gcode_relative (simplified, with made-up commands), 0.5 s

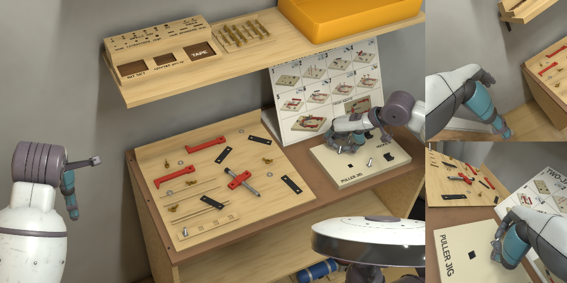R 696 -347 33, 5 5 -100, 77 63 8, 0, tips 24 43 133, 27 69 135, 9 55 81. L 643 495 317, 0 0 -100, -100 0 0, 119, tips 22 14 152, 30 -130 154, 6 -130 154. Base. Camera -136 444 1195, 64 -26 -72, -40 -92 -2

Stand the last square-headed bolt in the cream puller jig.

T1 G91 G1 X0.0 Y0.0 Z0.0 A0.0 B0.0 C0.0 S10.5
T1 M100 (thumb) 0.3 -6.1 0.8
T1 M100 (index) -1.1 9.7 0.0
T1 M100 (middle) 0.0 -0.2 9.8
